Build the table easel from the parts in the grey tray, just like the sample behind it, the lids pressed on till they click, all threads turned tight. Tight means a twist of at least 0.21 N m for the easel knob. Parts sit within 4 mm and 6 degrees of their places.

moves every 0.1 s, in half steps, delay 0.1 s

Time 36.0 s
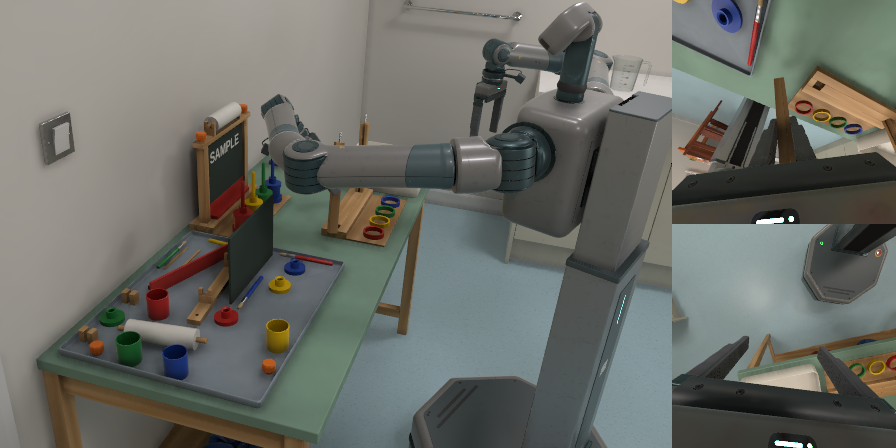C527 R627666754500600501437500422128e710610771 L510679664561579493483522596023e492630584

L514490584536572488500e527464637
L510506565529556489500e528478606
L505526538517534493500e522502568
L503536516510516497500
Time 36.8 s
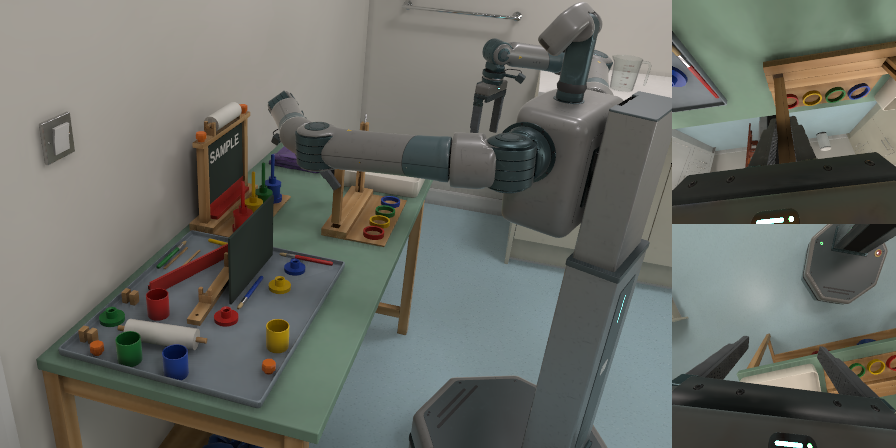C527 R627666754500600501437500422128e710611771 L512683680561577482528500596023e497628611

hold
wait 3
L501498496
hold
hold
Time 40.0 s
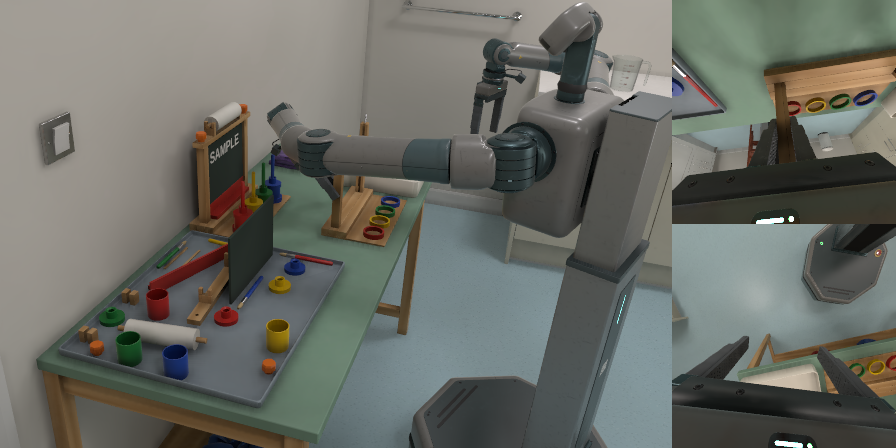C527 R628666754500600501437500422128e710611771 L512691680562576481529500596023e498633612

hold
hold
hold
L499494497
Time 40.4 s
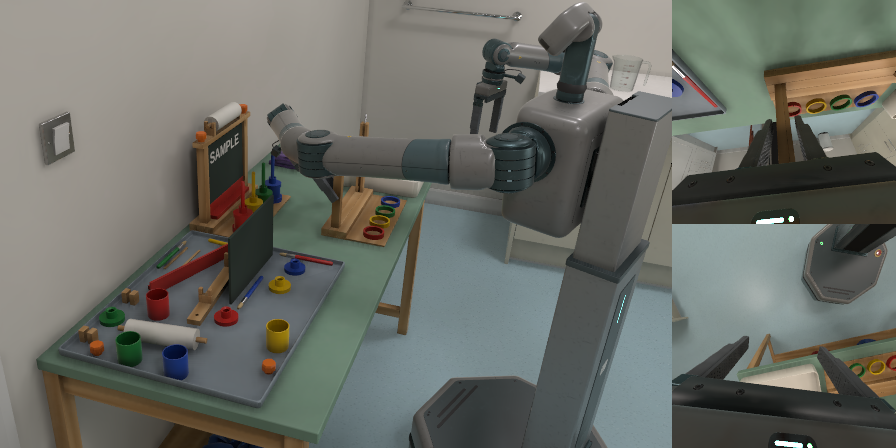C527 R627666754500600500437500422128e710611771 L512692680562576481529501596040e498633612

L491484501
L479470505
L461450507497496503500
L447432504492488505500e508440531
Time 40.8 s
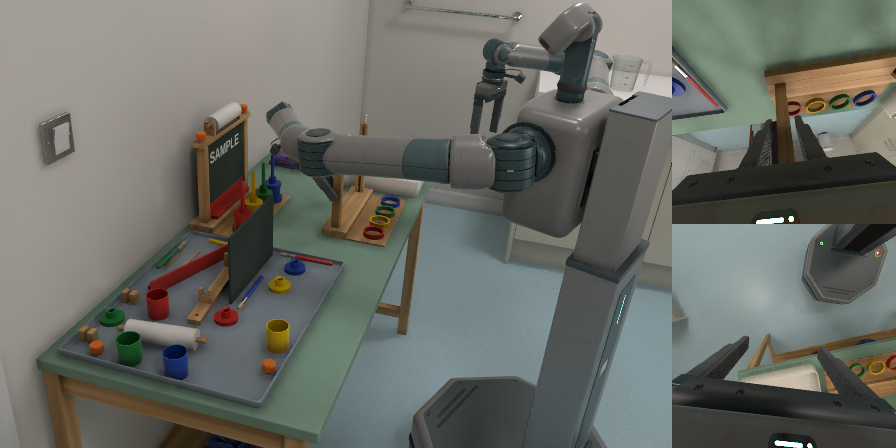C527 R627666754500600500437500422128e710611771 L510690680562576481529501596040e498632613

L441424491480468514500e498422516
L445424476467450522482e493422491
L452432461456434529500e488432470
L459442453453428530500e485440458
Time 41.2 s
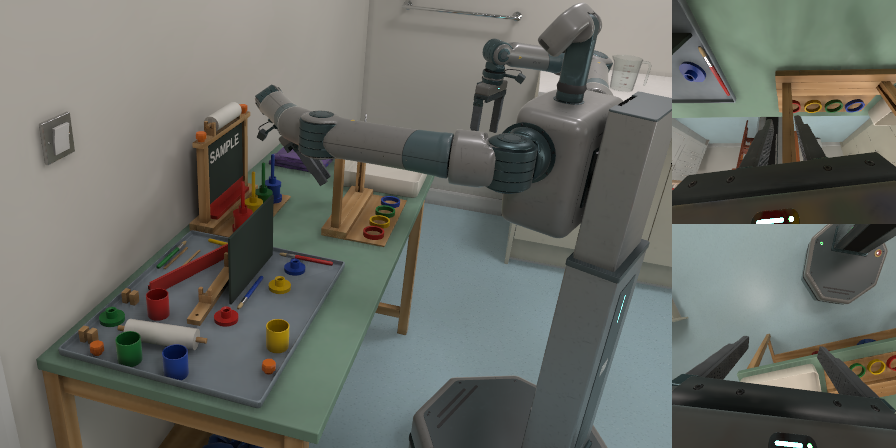C527 R627666754500600500437500422128e710611771 L501678680560578482515512598026e498621615

L462448452452424532500
L462448452453422530500
L464450453455420530500
L463450450457418529500e492448452
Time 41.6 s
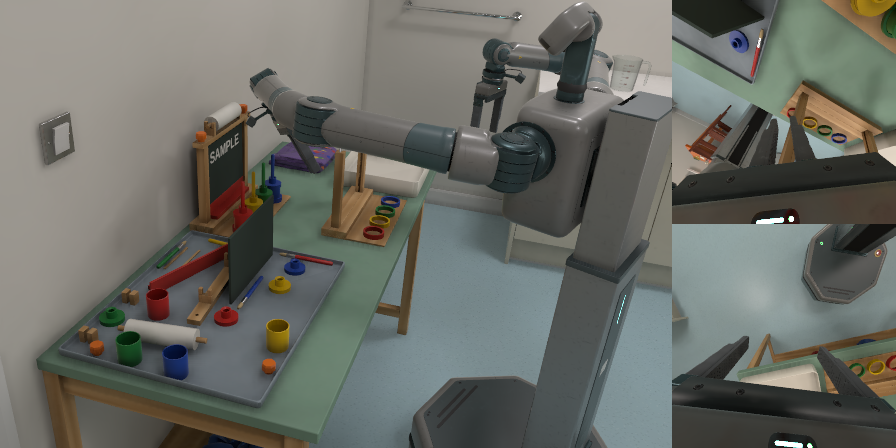C527 R627666754500600500437500422128e710610771 L495669673553583484468537587022e495611606

L463454448458418527500e496446452
L462458448460416528500e497448454
L462466448463416527500e497456454
L460470447463414527500e500458453
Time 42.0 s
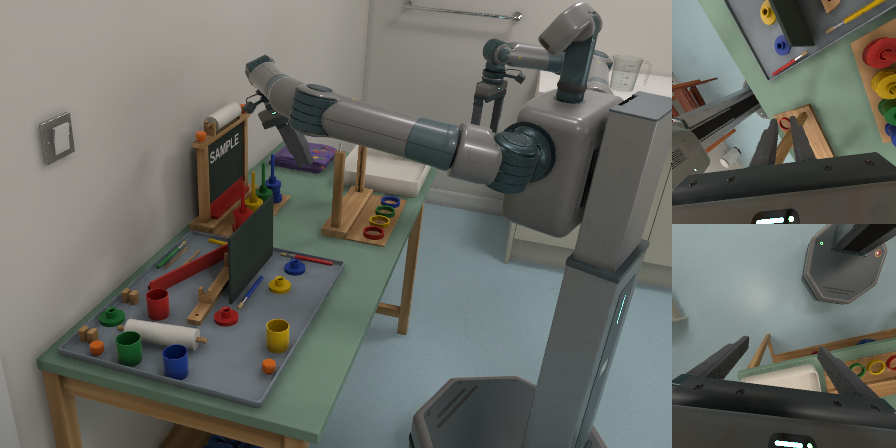C527 R627666754500600500437500422128e710611771 L488661664546588486427546550022e494601597

L458476444465414526500e501462451
L457482442467412526500e501464451
L456488439470412525500e501468449
L454494439470412523500
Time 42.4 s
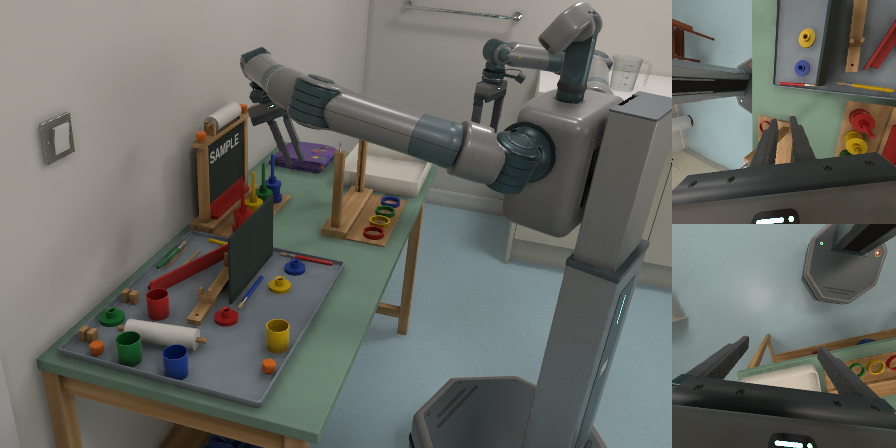C527 R627666754500600500437500422128e710610771 L481657655538592488408539498022e494594587

L452498438472410524500
L452502438475410523500
L453504436477410523500e504482448
L453506436477408522500e506484449
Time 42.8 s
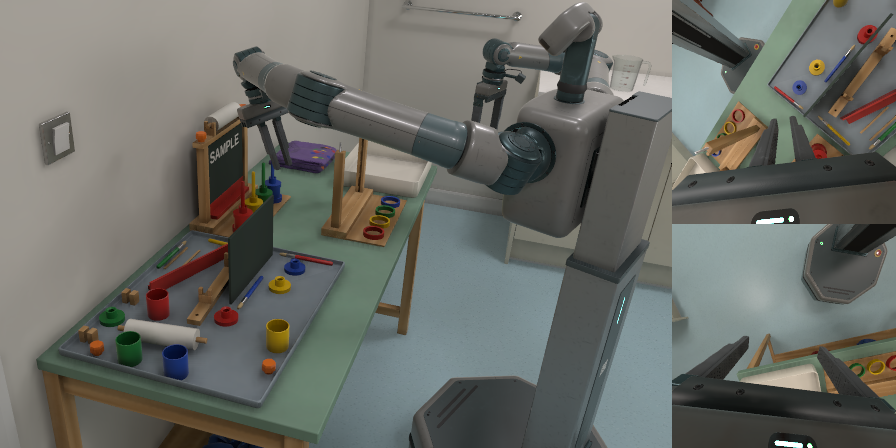C527 R627666754500600500437500422128e710611771 L473657645531595491419521446022e495590577

L453504436479408522500e507482451
L451506435482408521500e507486451
L452504438484408520500
L453506436486406521500
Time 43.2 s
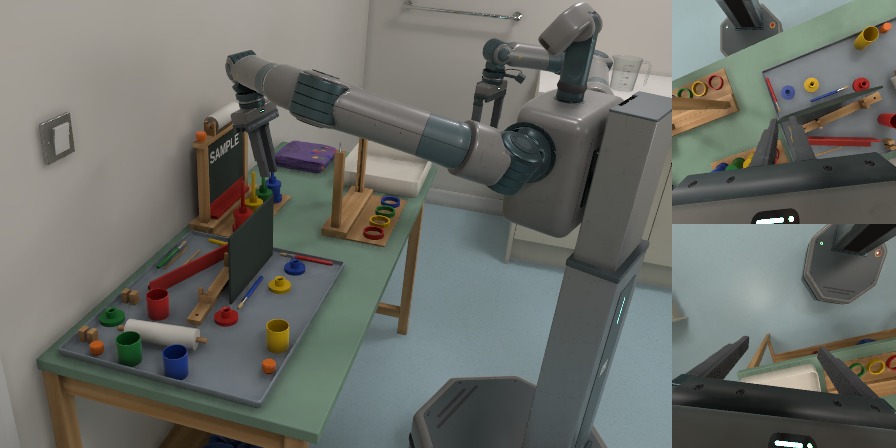C527 R627666754500600500437500422128e710610771 L465658635523597493458504410022e496587568

L453504436487406519500e504510448
L453504436489406519500
L450504437491406518500
L450506437493406519500e505514451
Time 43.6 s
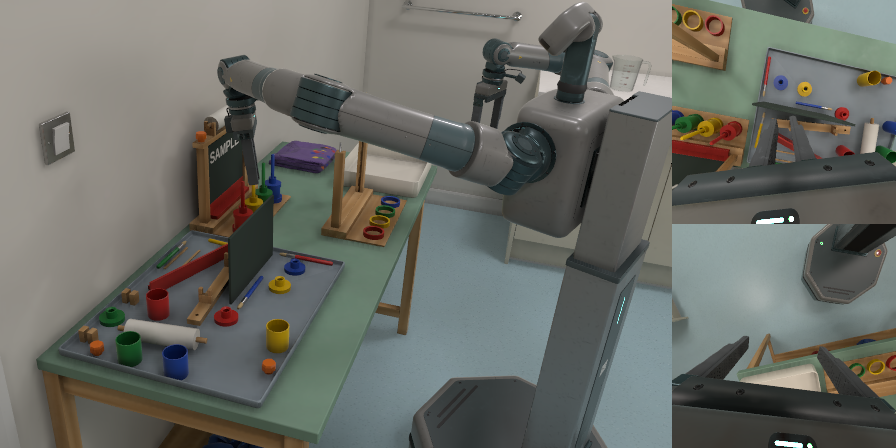C527 R627666754500600500437500422128e710611771 L457659624515599496511494401022e498587558

L452504438496404518500e506520449
L454504439498406516500
L456504439499410515500
L460506445500418513500
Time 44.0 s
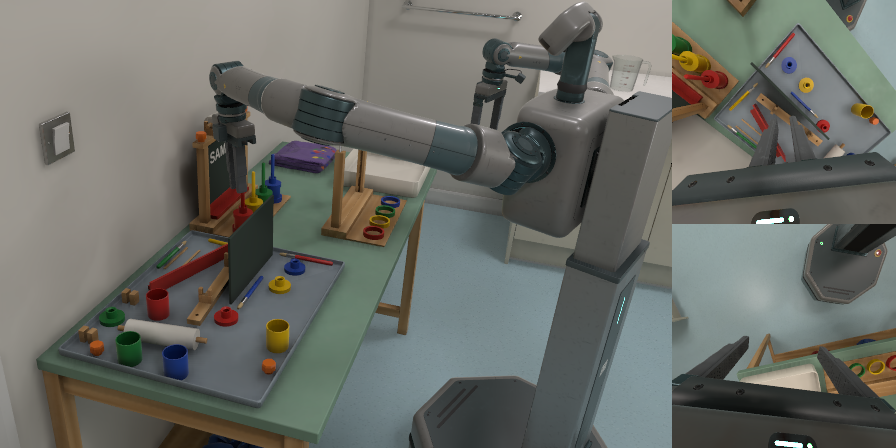C527 R627666754500600500437500422128e710610771 L449660613506600499563495422022e499590549

L470508459501440509500
L482508474502460507500
L492506487
hold
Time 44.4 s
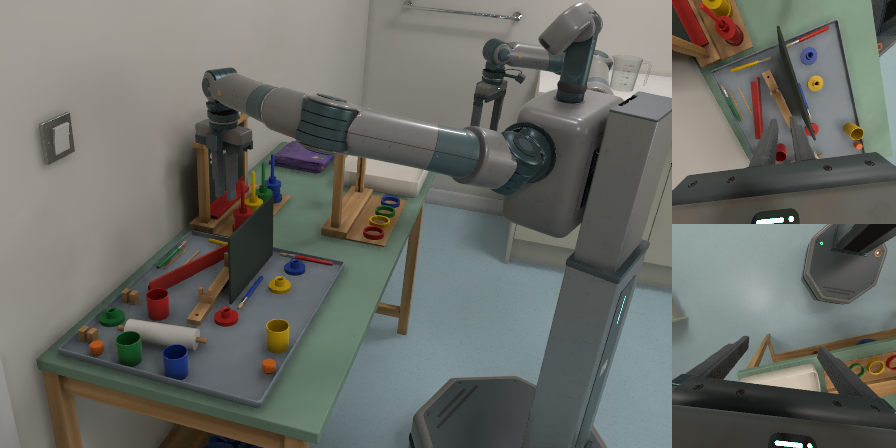C527 R627666754500600501437500422128e710610771 L443662606501600500588499453022e500592543

hold
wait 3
L502498501
L503498503
hold
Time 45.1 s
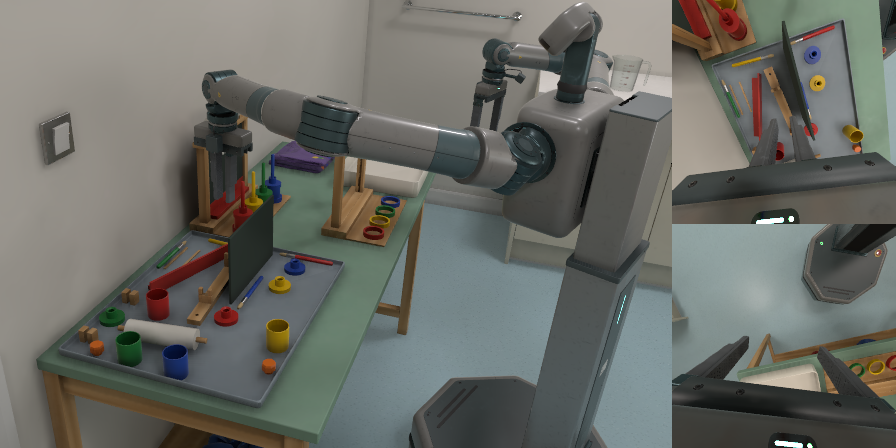C527 R627666754500600501437500422128e710610771 L442662605500600500590500456022e501592542

hold
hold
hold
R503494499 L503494499
R503484499e497488501 L503484499e498490506
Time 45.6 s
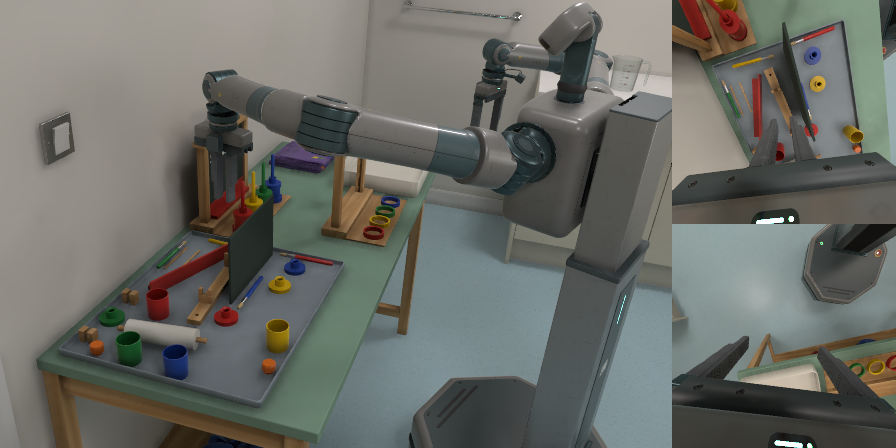C527 R627666754500600501437500422128e710610771 L443662606500600500590500456022e500592542

R503468499e497474501 L503466499e498474506
R503452499e497458501 L501448498e498460506
R503442499e495450502 L501440496e498452506
R503440499e495448502 L503440497e498450506
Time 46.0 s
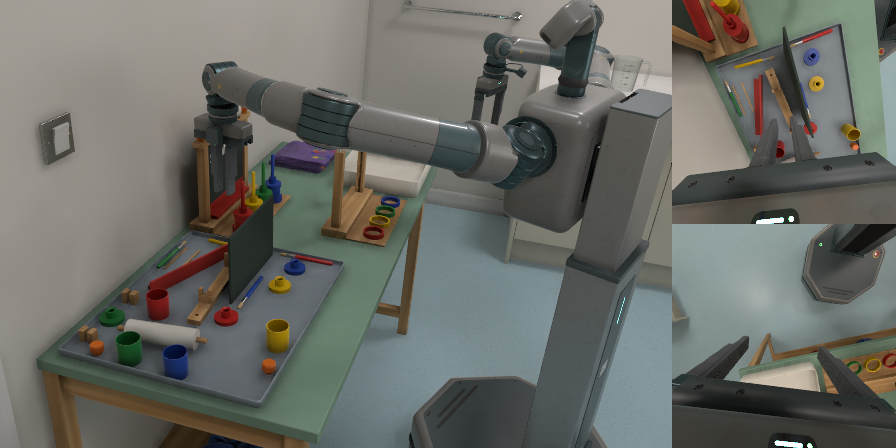C527 R627661754500600501437500422128e710607771 L443656606500600500590500456022e500589542

R500446500e495450502 L503448499e497450508
R500450500e496452501 L502450501e497450508
R501452498e497452501 L502450501e497452508
R503454499e497454501 L503452499e498454506
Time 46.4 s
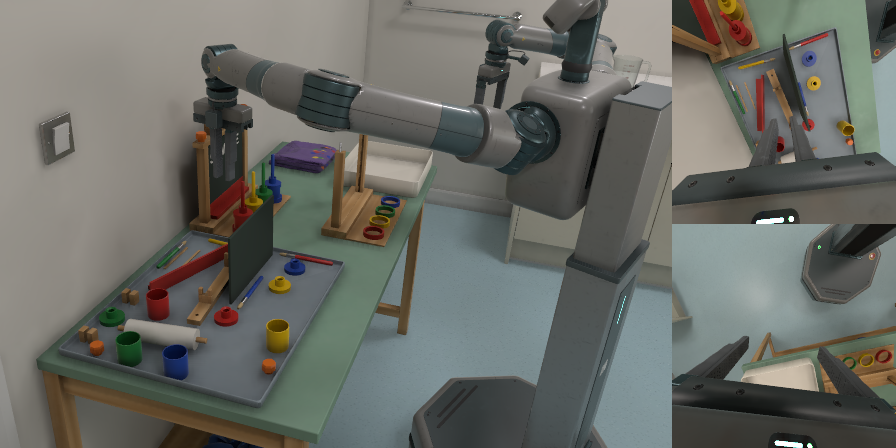C527 R627651754500600501437500422128e710598771 L443648606500600500590500456022e501580542

R503454499e497454501 L503452497e498454506
R503454499e497456501 L501456496e498456506
R501454498e497456501 L501454498e497456508
R501456498e497458501 L503458499e497458508
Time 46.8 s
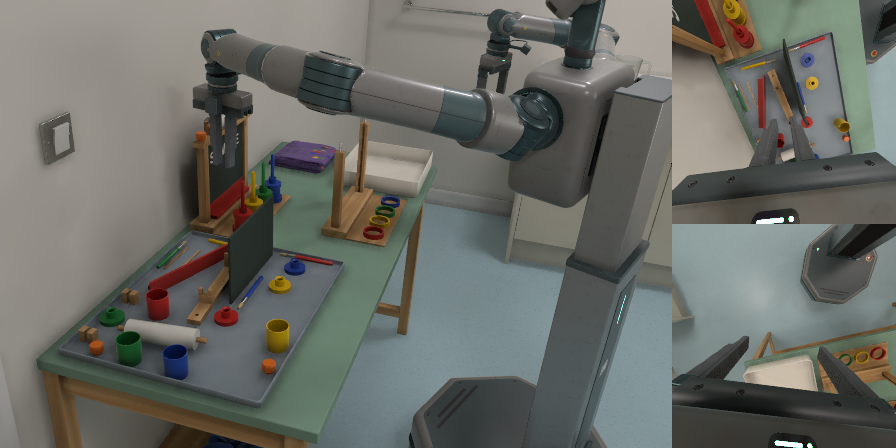C527 R627644754500600501437500422128e710590771 L443640605500600500590500456022e501572542

R501460498e497460501 L503460499e496462505
R503468499e499460502 L503466499e496462505
R503480499e499472502 Le496472505
hold
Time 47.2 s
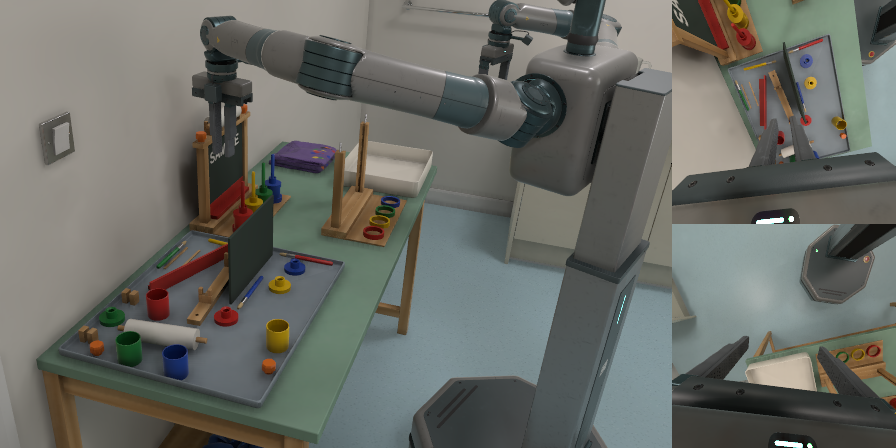C527 R627637754500600501437500422128e710583771 L443633605500600500590500456022e500565542

hold
hold
hold
hold
B500501499
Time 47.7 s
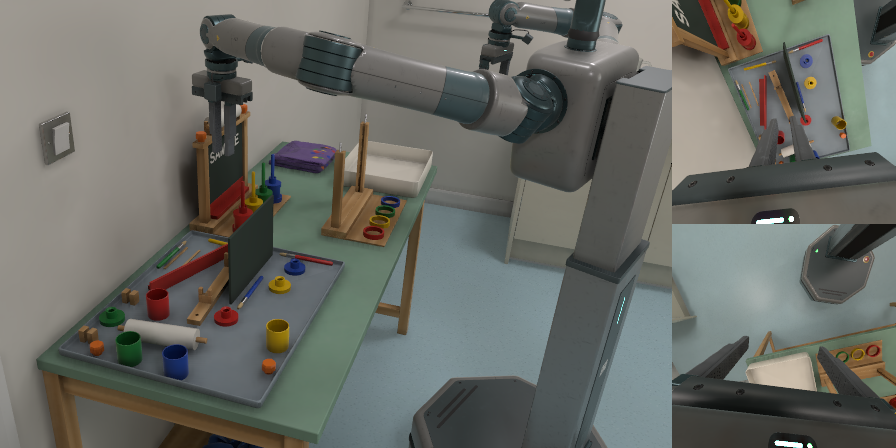C527 R627637754500600501437500422128e710582771 L442633605500600500590500456022e500563542

B499508496
B498521489
B496536480
B495549473
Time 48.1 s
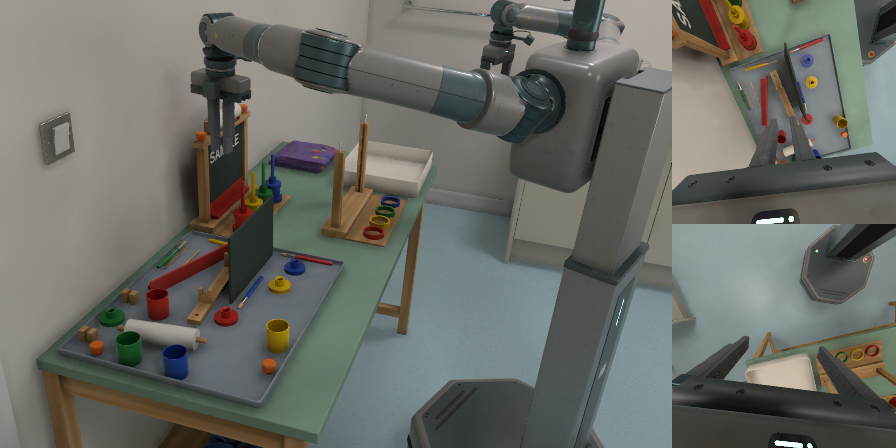C527 R628638751499600500436500423128e710582767 L441632607499600500589500454022e498563541

B495558469
B495563466
B495563465
B495559467
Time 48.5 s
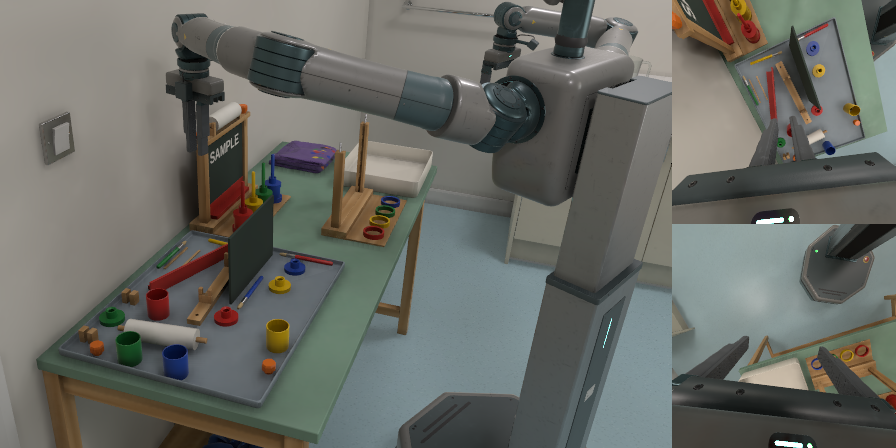C527 R626637731500600501429500429128e710581743 L426633604500600501584500446022e480563536

B495550472
B496538479
B498524487
hold
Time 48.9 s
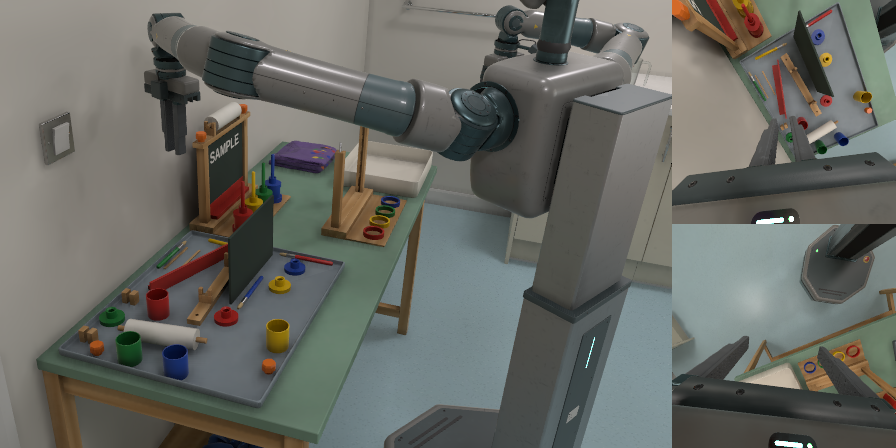C527 R624637716500600501424501435128e709582720 L415633604500600500580500440022e462563533

hold
hold
hold
hold
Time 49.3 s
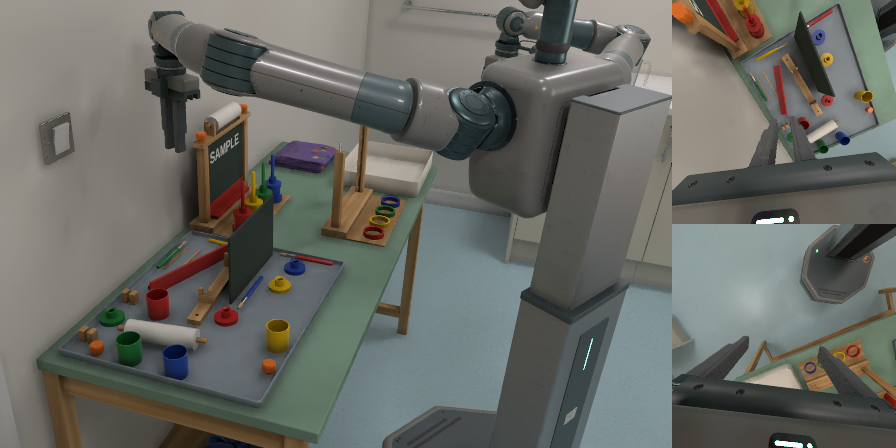C527 R625637717500600500424500435128e709582718 L415633606500600500580500440022e460563533

hold
hold
hold
hold
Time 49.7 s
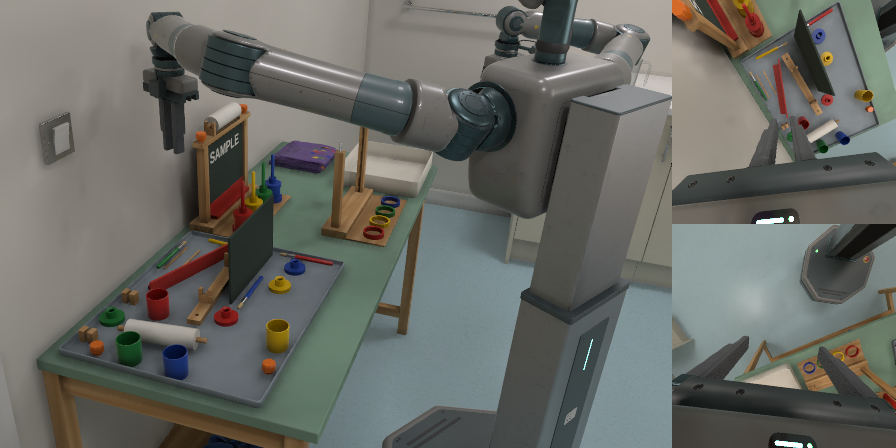C527 R624637716500600501424500435128e708582718 L415633605500600500580500440022e460563532

L504484499
L503474499
L503476499
L504492501
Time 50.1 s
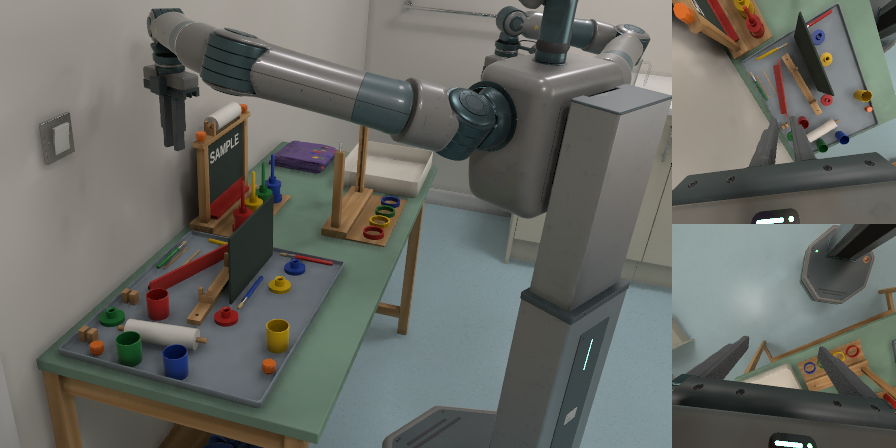C527 R624637716500600501424500435128e708582718 L415631605500600500580500440022e460563532

L507530505
L508568507
L510608508e490538511
L509632510e488546517
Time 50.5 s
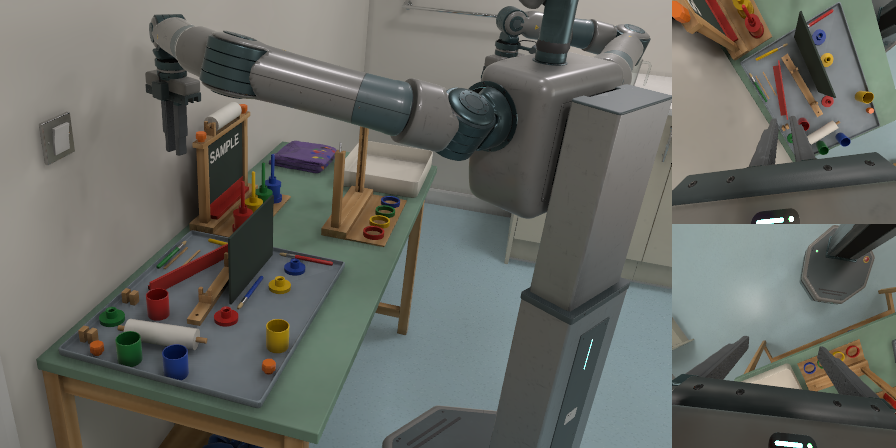C527 R624637716500600501424500435128e708582718 L416637606500600500580500440022e460564533

L510648512e486558521
L512652513e485572524
L512654513
L514654514
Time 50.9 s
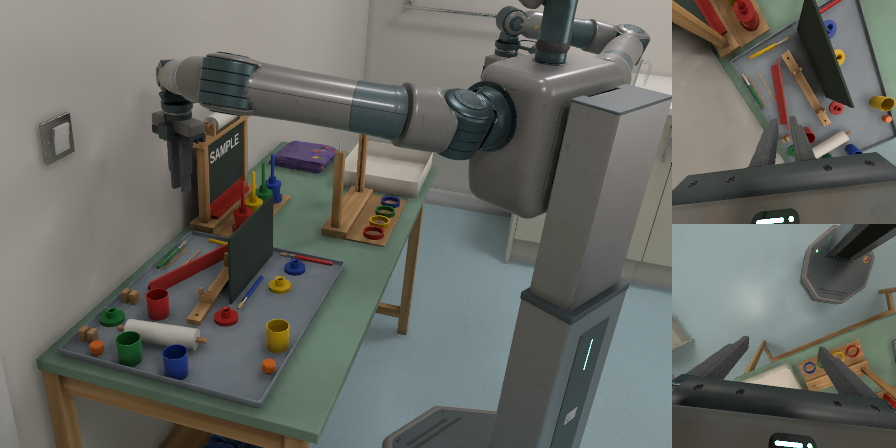C527 R624637716500600501424500435128e708582718 L417662609500600500580500440022e457573535

L512652513
L512650513
L511638510e496562547
L510620508
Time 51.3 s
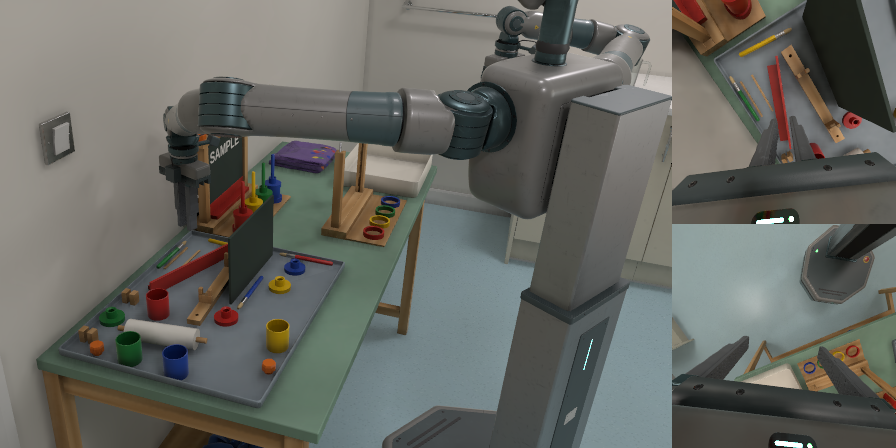C527 R624637716500600501424500435128e708582718 L419688611500600500580500440022e456585541

L507590505
L504562501
L503532499
hold
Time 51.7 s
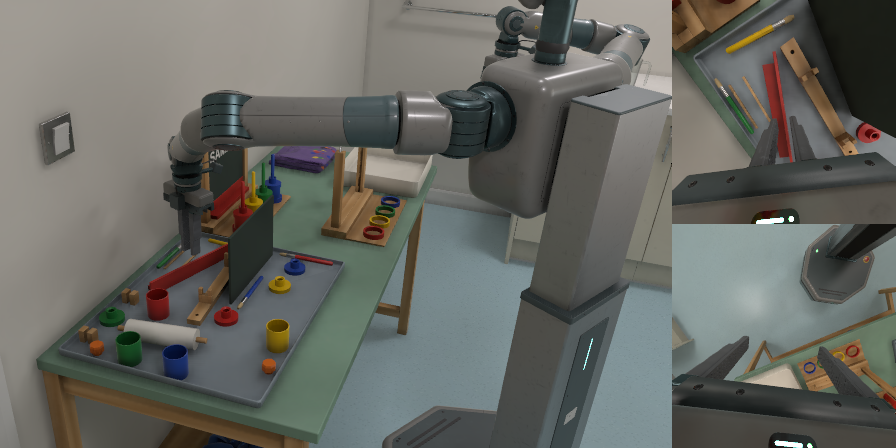C527 R624637716500600501424500435128e708582718 L420704612500600500580500440022e455594546

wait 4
L501498498
hold
hold
L501498498
hold
hold
L501510498
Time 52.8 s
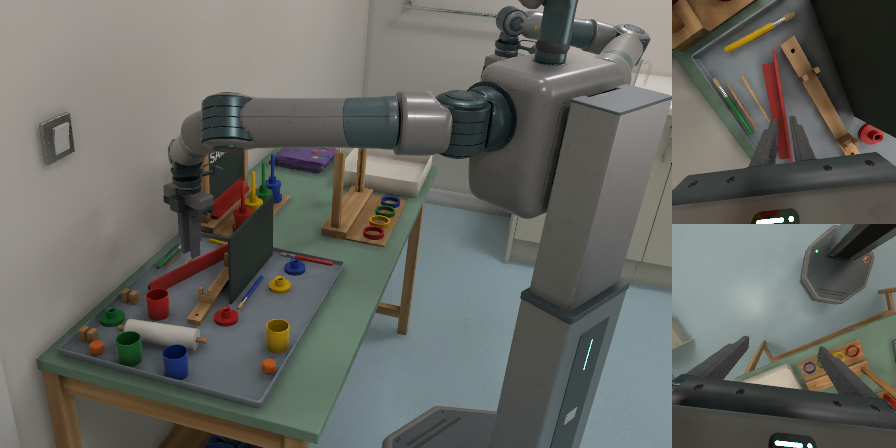C527 R624637716500600501424500435128e708582718 L420705612500600500580500440022e455595547

L501524496
L501544496
L501558496
L501558496
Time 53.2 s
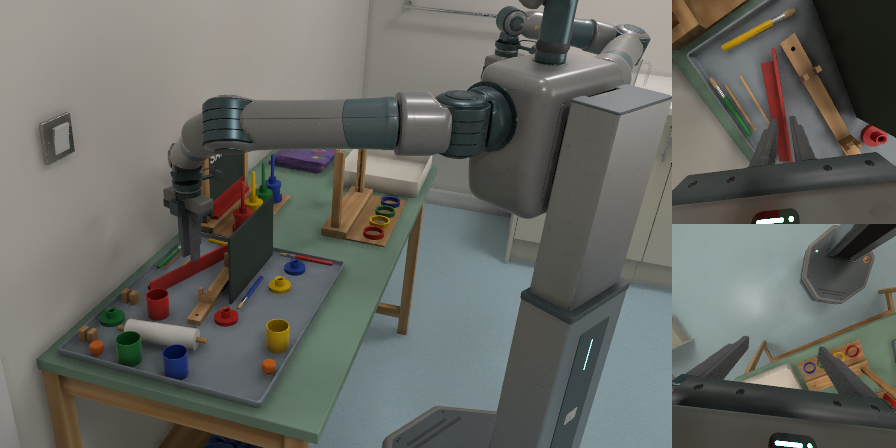C527 R624637716500600501424500435128e708582718 L419708612500600500580500440022e455597548

L501546496e501528526
L501526498
hold
hold
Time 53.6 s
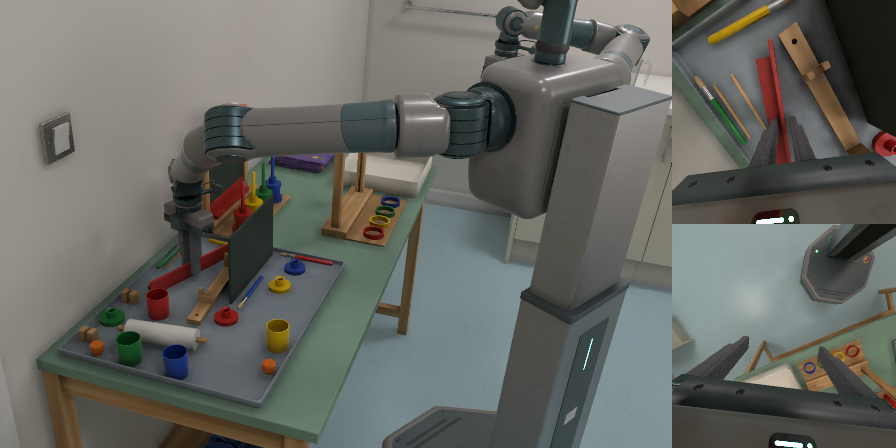C527 R624637716500600501424500435128e708582718 L419717611500600500580500440022e456601551

L501500498498500499500
L501500498498500499478
hold
hold
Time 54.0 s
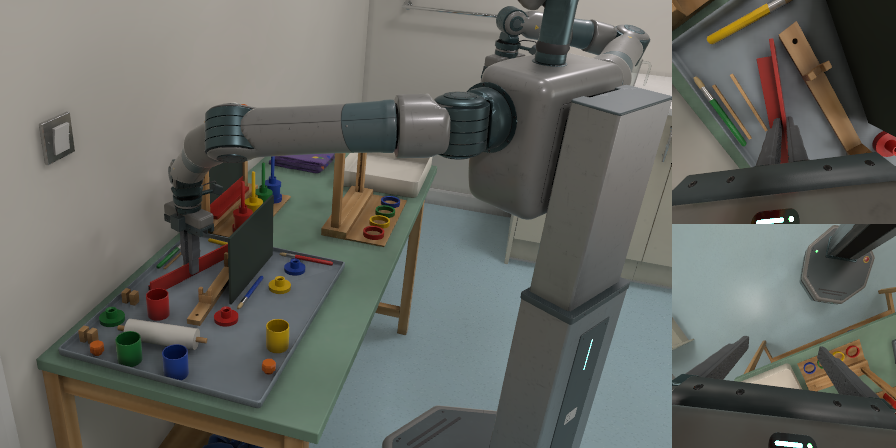C527 R624637716500600501424500435128e708582718 L419717612500600500580500440005e456602551

L501500496
hold
L501500496500500500500
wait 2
L501482496
L501460496
L500424500
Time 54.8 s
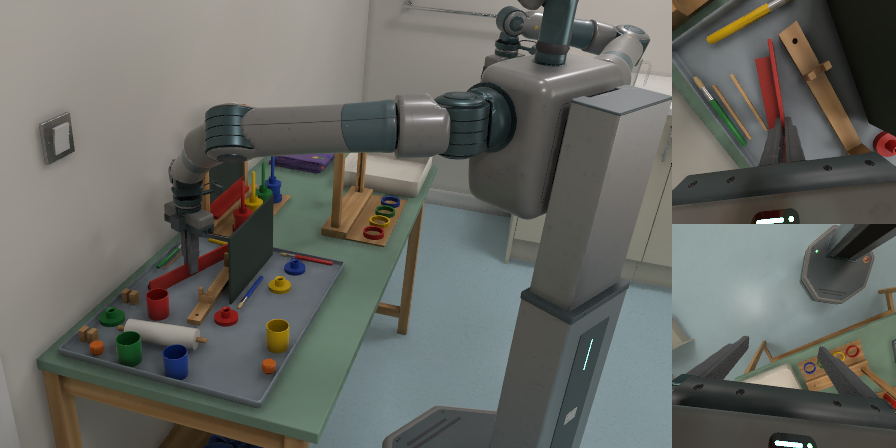C527 R624637716500600501424500435128e708582718 L419717611500600499580500440005e456601551

L504394501500502500500
L508376507500506500500e496434475
L515370512500510500500
L526374522500518500500
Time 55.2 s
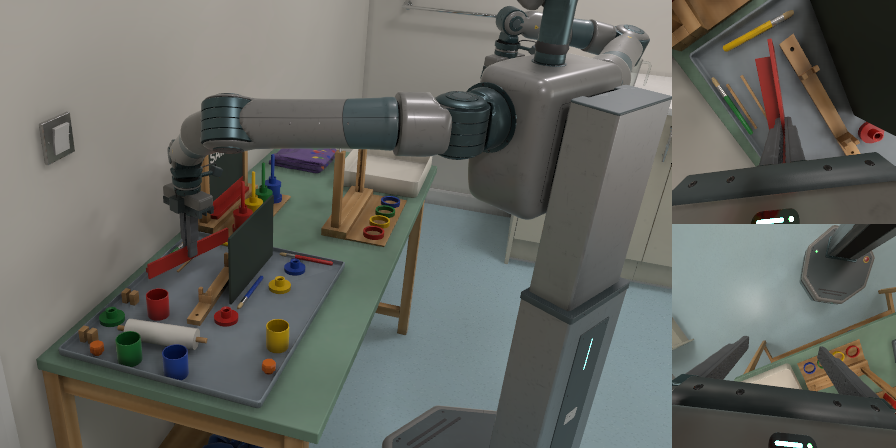C527 R624637716500600501424500435128e708582718 L420702612500600500579500439005e455593546

L536380530498526499500
L548388543498536499500
L561394556500546500500e503450520
L578400571501560498500e504448542
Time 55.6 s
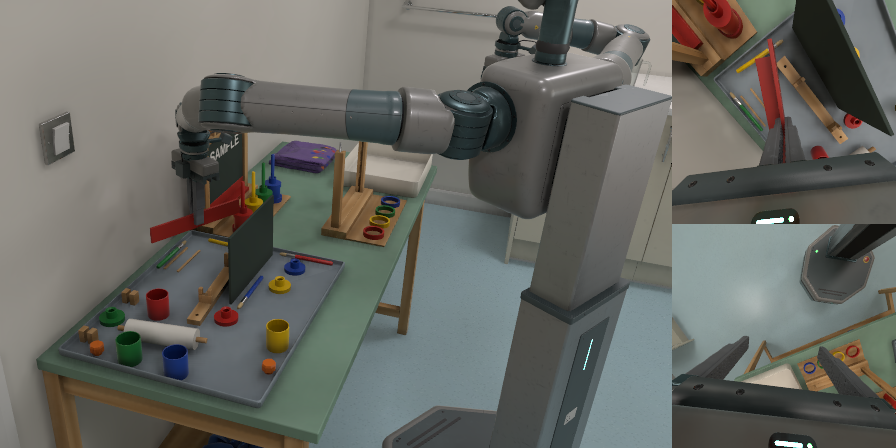C527 R624637716500600501424500435128e708582718 L425682617499600500570500429005e456583543

L595406585501572498500
L608414596499582497500
L613422605500586500500
L617426606500588500500e515464595
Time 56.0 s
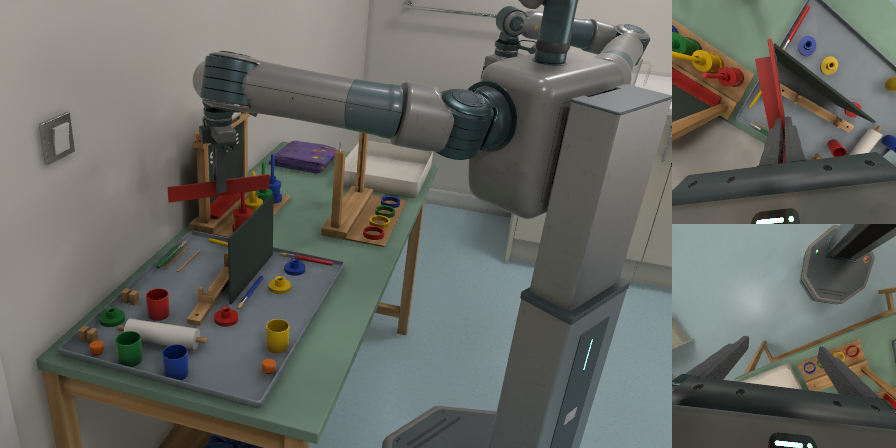C527 R624637716500600501424500435128e708582718 L439666630500600500537500407005e456575550

L616428608500590500500e520462599
L617428606501590498500e526460605
L617428606501590498500
L617428606501590498500
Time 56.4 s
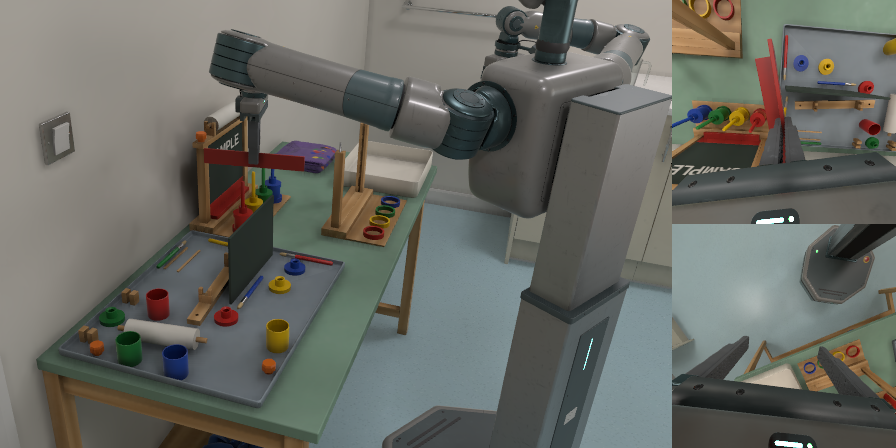C527 R624637717500600501424500435128e708581718 L458654649500600499485499401005e459568566

L616428608501590498500
L618434609502590501500e551474618
L618440609502590501500e558476621
L622454610502592501500e566486624
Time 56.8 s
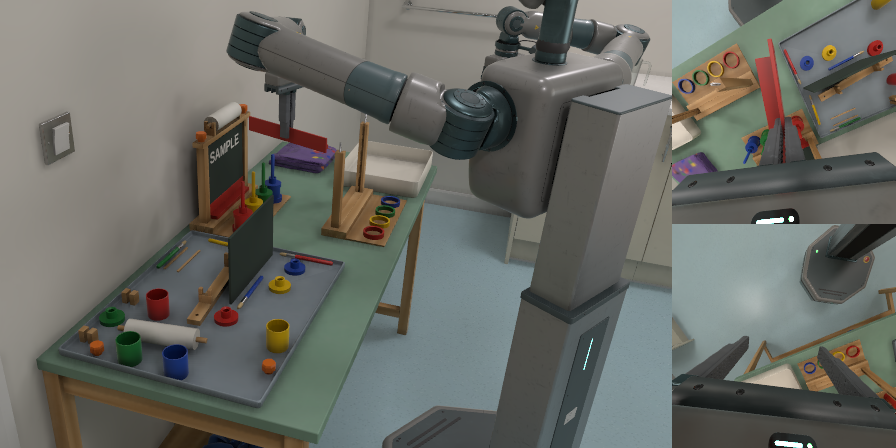C527 R624637717500600501424500435128e708582718 L477642668500600499437500422005e465563585

L623472613501592498500e571502626
L625496613501594498500e579518629
L623514613503592499500e584528626
L620528609502590501500e592538623
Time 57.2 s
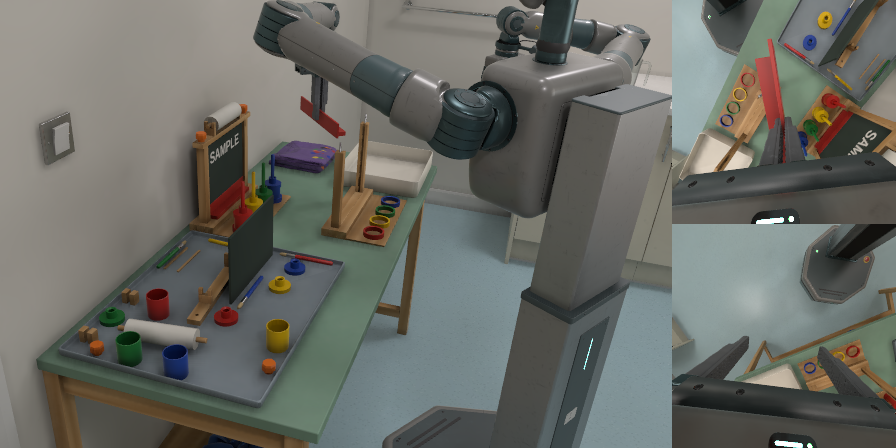C527 R624637717500600501424500435128e708581718 L498636688500600499406500466005e477562606

L615534606504584501500e595540613
L596540586502570501500
L572544565503552499500
L540548536503532499500
